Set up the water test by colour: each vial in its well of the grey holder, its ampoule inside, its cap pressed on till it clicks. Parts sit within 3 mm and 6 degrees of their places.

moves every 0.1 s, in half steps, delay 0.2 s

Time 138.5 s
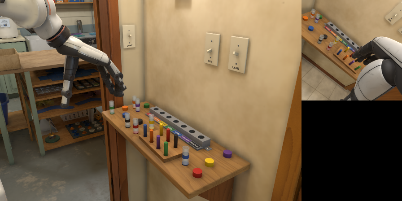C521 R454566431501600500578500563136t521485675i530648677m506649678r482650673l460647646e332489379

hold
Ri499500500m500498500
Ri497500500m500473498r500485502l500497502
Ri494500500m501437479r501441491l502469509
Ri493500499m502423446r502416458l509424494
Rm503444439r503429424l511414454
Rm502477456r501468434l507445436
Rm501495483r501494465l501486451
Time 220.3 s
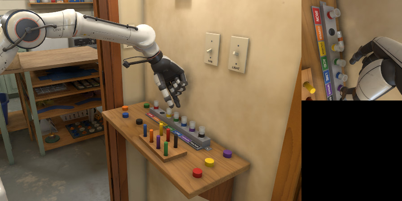C521 R524597490532582453544531584041t522531677i529625679m509562605r486557594l470555585e412516428

R502504505
R502504505i500501500
R503502503
R501500503
hold
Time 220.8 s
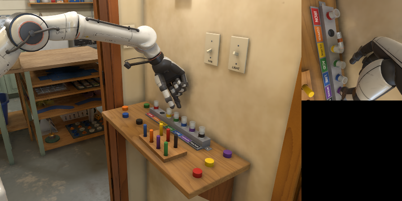C521 R525598492532582453544531584042t522531677i529626680m509562605r486557594l470555585e414518429

hold
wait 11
Ri501506499
hold
Ri501506499
Ri501506499
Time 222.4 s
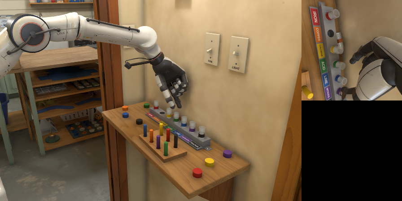C521 R525599492532582453544531584043t522531677i529627679m509562605r486557594l470555585e414518429

Ri501506499
Ri500506499
Ri500506499
Ri500506499
Ri500506499
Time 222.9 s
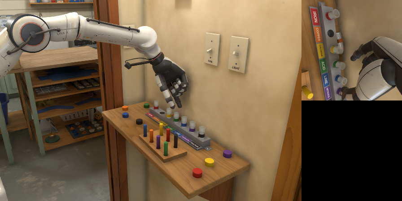C521 R525599492532582453544531584048t522531677i531638678m509562605r486557594l470555585e414518429

Ri500506498
Ri500506498
hold
R500502500498498499500i500501500
R499508502497498497500i500501500
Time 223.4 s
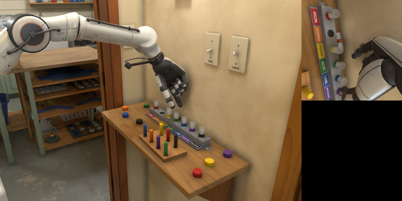C521 R525599492532582453544531584052t522531677i531647675m509562605r486557594l470555585e414518429

R499510502495498496500
R499508502495498496500i500501500
R501508503498498495500i500501500
R499508502498498495500i500501500
R497508501497498497500i500502500
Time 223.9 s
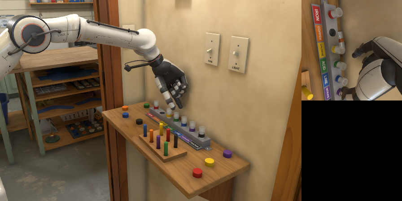C521 R526601493535580451544532584054t522531677i531650675m509562605r486557594l470555585e414519431

R497508501497498497500
R499510497497498497500i500503499
R499508497i501504498
R499508497
R498508499i500501500
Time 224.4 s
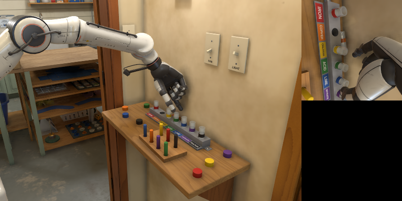C521 R526604494539577449543533584055t522531677i531653675m509562605r486557594l470555585e413520432

R499510497i500499501
R501508498
R499510497i500502499
R498510499i500503499
R498510499
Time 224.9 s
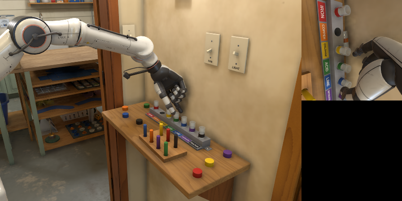C521 R526606494539577449543533584056t522531677i531655674m509562605r486557594l470555585e414520432

R499508497
R499508497i500503499
R499510497i500505498
R499510497i500506497
R501510498i499506497
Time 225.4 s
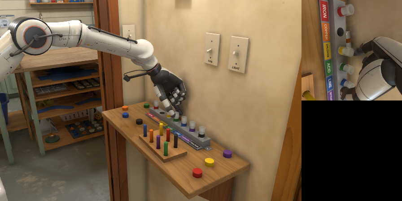C521 R526609494539577449543533584058t522531677i531657673m509562605r486557594l470555585e414521432

R500510500
R499496497i498505498
R501490498i498505498
Ri498506497
Ri497504498
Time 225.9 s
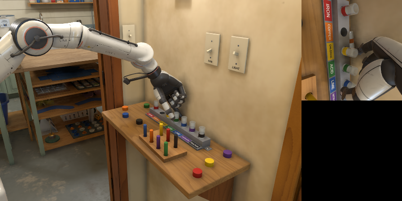C521 R526612493539577449543533584059t522531677i531660672m509562605r486557594l470555585e414521432

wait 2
Ri498503498
R502494496502500501500i498502499
R503492493501500503500i498504498
R502492490500498504500i499504498
R501494487500498504500i500504498
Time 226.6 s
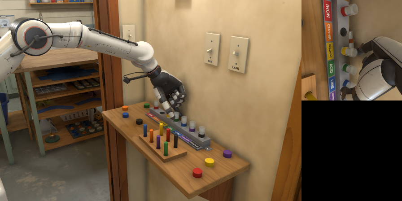C521 R526611493539577450542534584059t522531677i531661672m509562605r486557594l470555585e414521432

R501496487500498504500i501502499
R500498489498498506500
R501502492498498506500
R501504494500498504500
R499504497
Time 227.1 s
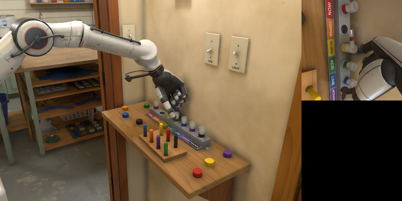C521 R526611491536579450538537585061t522531677i531664671m509562605r486557594l470555585e416522431

R497502501
R493502506
R492500508
R492498508
R493498506
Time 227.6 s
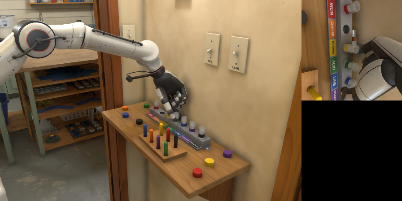C521 R526612491535579450537537585060t522531677i531663671m509562605r486557594l470555585e416523431

R492498508
R492498508
R492498508
R492498508
R494498508
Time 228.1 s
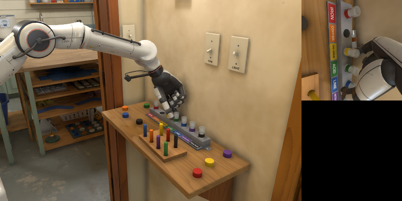C521 R524612493535579450537538585060t522531677i531663671m509562605r486557594l470555585e416523432

R495498507
R493498506
R493498506
R492498508
R492498508
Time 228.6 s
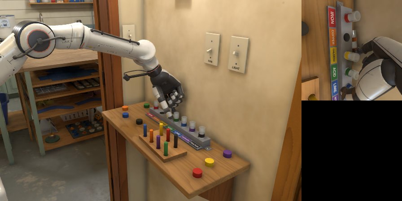C521 R523612496535579450537538585060t522531677i531663671m509562605r486557594l470555585e415523433

R492498508
R495498507
R495498507
R492498508
R492498508
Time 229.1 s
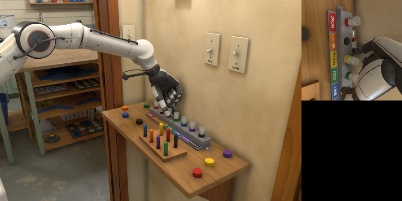C521 R521612498535579450537537585060t522531677i531663671m509562605r486557594l470555585e415524435

R493498506
R493498506
R492498508
R492498508
R493498506
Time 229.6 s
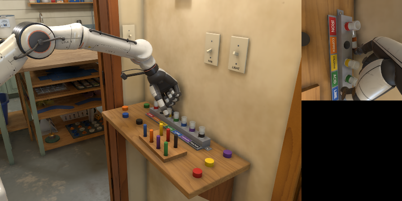C521 R519612501535579450537538585060t522531677i531663671m509562605r486557594l470555585e414524436

R495496507
R494496508
R492498508
R493500506
R493500506
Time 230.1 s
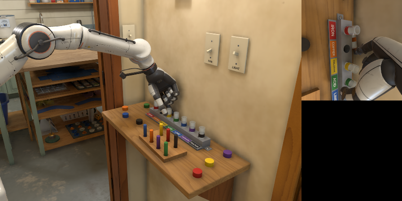C521 R518612503535579450537537585060t522531677i531663671m509562605r486557594l470555585e414525437

R493498506
R493498506
R493498506
R492498508
R492498508
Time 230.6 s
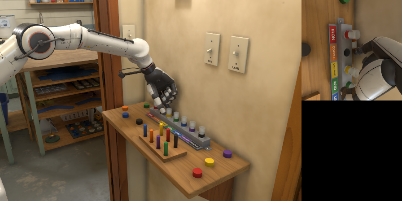C521 R516612505535579450537537585060t522531677i531663671m509562605r486557594l470555585e413525438

hold
hold
R501498498500500500500
hold
hold
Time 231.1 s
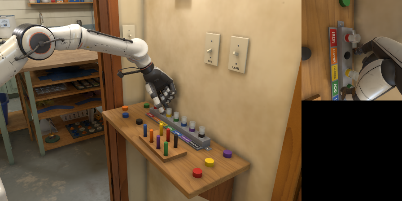C521 R515612507535579450537538585060t522531677i531663671m509562605r486557594l470555585e413526439

hold
hold
R499496497
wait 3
R498498499
R495498502
R493500506
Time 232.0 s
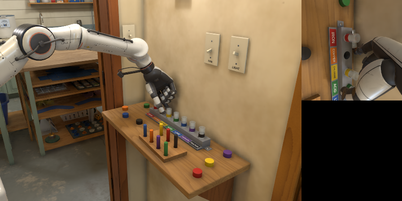C521 R515612507535579450537538585060t522531677i531663671m509562605r486557594l470555585e413526439

R492500508
R493500506
R493498506
R493498506
R493498506
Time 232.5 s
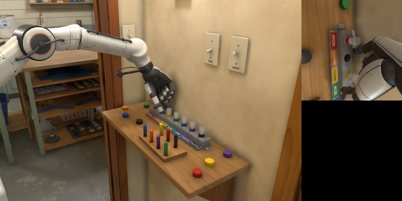C521 R514612509535579450537538585060t522531677i531663671m509562605r486557594l470555585e412527440

R493498506
R492498508
R492498508
R492498508
R493498506i501502499
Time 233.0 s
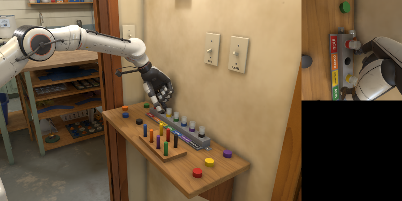C521 R512612511535579450537538585060t522531677i531663671m509562605r486557594l470555585e412527441

R495498507
R495498507
R492500508
R493500506i500502499
R493498506
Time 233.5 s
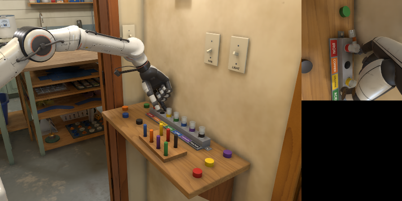C521 R511612514535579450537538585061t522531677i532664671m509562605r486557594l470555585e411528442

R492496508i500502499
R492496508i500501500
R492498508i500499500
R493498506i500498501
R493498506i500498501
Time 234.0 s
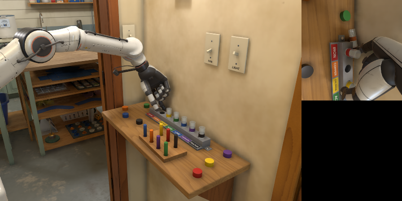C521 R509613516535579450537538585061t522531677i532665670m509562605r486557594l470555585e411529443

R495498507i500498501
R495498507i500499500
R493498506i500499500
R493498506i500498501
R493498506
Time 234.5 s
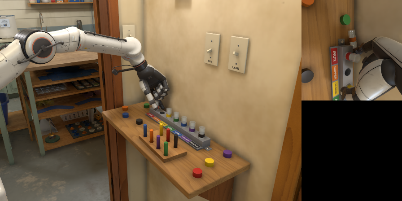C521 R508613519535579450537538585060t522531677i531662671m509562605r486557594l470555585e410530445

R492498508i500498501
R492498508
R496498505
hold
hold
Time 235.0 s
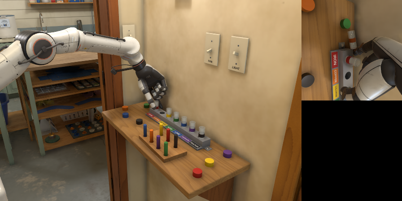C521 R506613521535579450537538585058t522531677i531659672m509562605r486557594l470555585e410531446

hold
R498498499i500499500
R495498502
R493498506i500499501
R492498508i500498501
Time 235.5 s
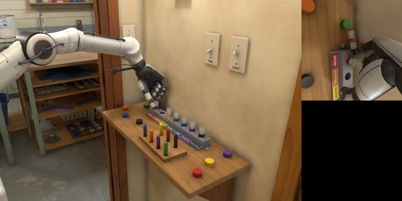C521 R506613522535579450537538585058t522531677i531659672m509562605r486557594l470555585e410532446

R495498507i500499501
R496500505i500503499
R495500507i500503499
R493498506i501506497
R493498506i501503498
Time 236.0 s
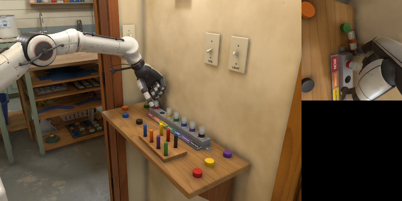C521 R504613524535579450537538585057t522531677i531657673m509562605r486557594l470555585e409533448

R493500506i501504498
R493502506i500499501
R493502506
R494500504
R494500504i500501499
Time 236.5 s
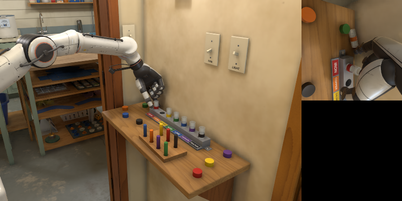C521 R503613527535579450537538585061t522531677i532664670m509562605r486557594l470555585e409535449

R494502504i500502499
R494502504i500503499
R494502504i500499501
R493502506i500502499
R493502506i500502499
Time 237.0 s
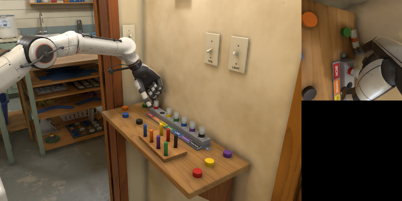C521 R501614529535579450537538585060t522531677i532662672m509562605r486557594l470555585e408536450

R493498506
R493498506i500504498
R493498506
R493498506i500501499
R493498506
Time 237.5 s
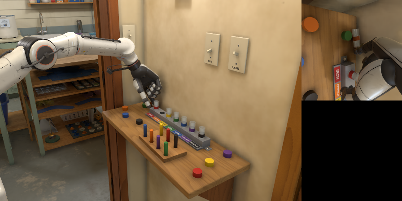C521 R499615531535579450537538585061t522531677i532664670m509562605r486557594l470555585e408537451

R493500506i500499501
R493500506i500498501
R495498502
Ri500498501
Ri500498501
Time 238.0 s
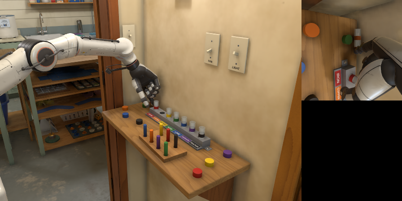C521 R498615533535579450537538585061t522531677i532664670m509562605r486557594l470555585e407539453

hold
hold
R500484496t500485500i490477506
R498468495i490472506
R494460498503494499500t500487500i493472505
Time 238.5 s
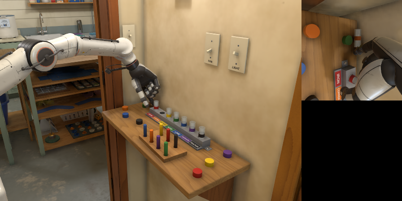C521 R497615533535579450537538585059t522531677i531660672m509562605r486557594l470555585e407539453

R493466501505486498500i498483501
R491472505509480495500i500486500
R491478505509478493500i500489500
R492484503511476494500t500504500i500498500m500500499r500500499l500500499
R492488503511474494500t499500500i500498500m500500501r499500500l500501500
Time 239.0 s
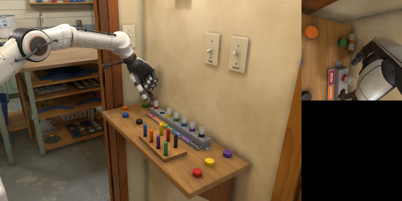C521 R496607535543580458528533590055t522515677i522622678m509562605r486557594l470555585e404530449

R493490501511474496500t500501500i500497500m500499500
R492492503512476497500t500504500i500491500m500500498r500500498l500500498
R494492504512476497500t501500500i499499500m500501500r501500500l500499500
R494494504511474496500t500498500m500500501r500500501
R494494504511474494500i500503500
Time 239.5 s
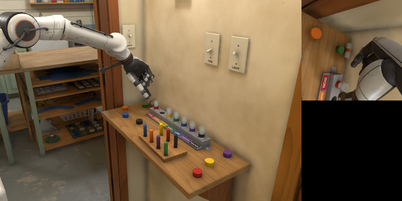C521 R495604538555580477507523597048t521519677i522614678m509562604r486557593l469556583e401518441

R494494504513474495500
R493496506512474497500
R495498507511476496500
R494498508511476496500
R493496510511476496500
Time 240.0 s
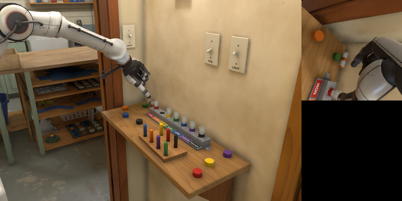C521 R493603541562578498486514598052t521516677i521617678m509562606r486557594l469555584e400512435

R493496512508484497500
R495498511505490498500
R497500507
R500498500502498501500
hold
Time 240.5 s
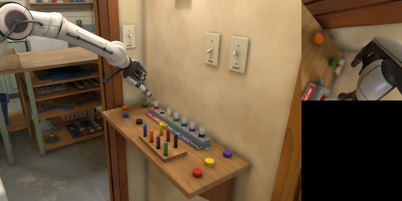C521 R492603545564575514469508595052t521516677i521617678m509562606r486557594l469555584e401511433

hold
R498506510503496499500
R499514523503492499500
R500526541506482496500
R501532553511474494500
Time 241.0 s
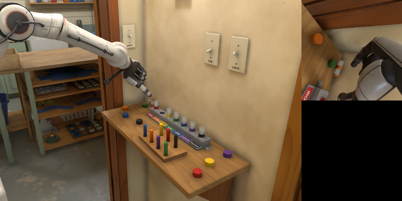C521 R492603546564575516468507594052t521516677i521617678m509562606r486557594l469555584e401511434

R503542545513474495500
R502546531513476495500
R502538516511484496500
R499526506505490498500
R500512500503496499500
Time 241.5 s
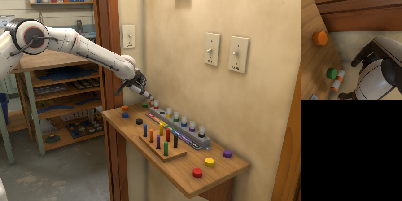C521 R492614559562570536449502586052t521516677i521617678m509562606r486557594l469555584e408522440

hold
hold
hold
hold
R503500499
R504504500
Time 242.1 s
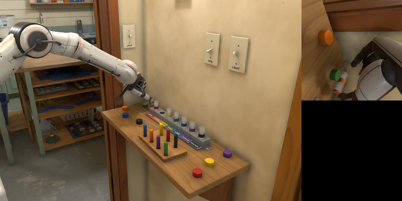C521 R492617560562569538446501584052t521516677i521617678m509562606r486557594l469555584e410525441

R506506501
R507506503
R507506503
R506506502
R506504501
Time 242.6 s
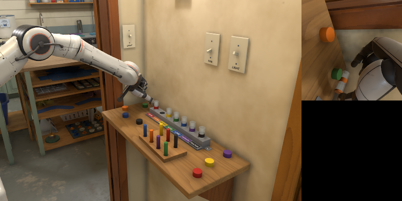C521 R494619561561569538446501584052t521516677i521617678m509562606r486557594l469555584e411527441

R506506501
R508506501
R506504502
R506504502
R506506502
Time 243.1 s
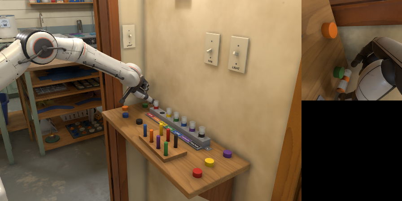C521 R496621562562569538446501584052t521516677i521617678m509562606r486557594l469555584e412530443

R507504503
R506504501
R506506501
R506506502
R506504502
